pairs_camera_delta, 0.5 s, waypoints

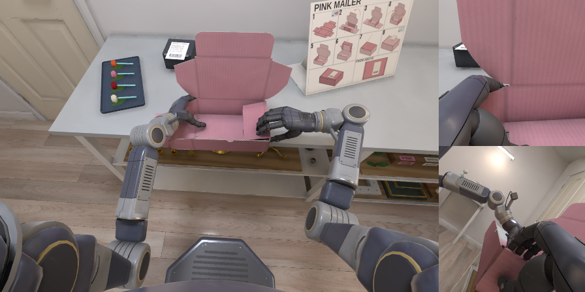R 147 -31 621, -69 37 62, -72 -39 -57, 42, tips 15 24 124, 21 81 125, 4 81 125, -12 80 121, -28 78 109. L -65 -115 706, 63 10 77, 18 94 -28, 71, tips 16 -4 124, 21 -89 126, 4 -89 125, -12 -90 122, -27 -91 109. Base. Camera 564, 0 -53 -85

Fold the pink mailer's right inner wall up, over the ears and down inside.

R: position x=-10 y=+3 z=+14 rotation rx=-0.7 ry=+17.8 rz=-11.2 grip=-2 thumb thumb_x=+0 thumb_y=+0 thumb_z=+0 index index_x=+0 index_y=-3 index_z=+0 middle middle_x=+0 middle_y=-1 middle_z=+0 ring ring_x=+0 ring_y=+0 ring_z=+0 little little_x=+0 little_y=+0 little_z=+0 | L: position x=+0 y=+2 z=+2 rotation rx=-0.1 ry=-0.5 rz=+0.7 grip=+3 thumb thumb_x=-4 thumb_y=+2 thumb_z=+0 index index_x=+0 index_y=+0 index_z=-1 middle middle_x=+0 middle_y=+0 middle_z=+0 ring ring_x=+0 ring_y=+0 ring_z=+0 little little_x=+0 little_y=-1 little_z=+0 | base forward=+0 left=+0 turn_left=+0.0
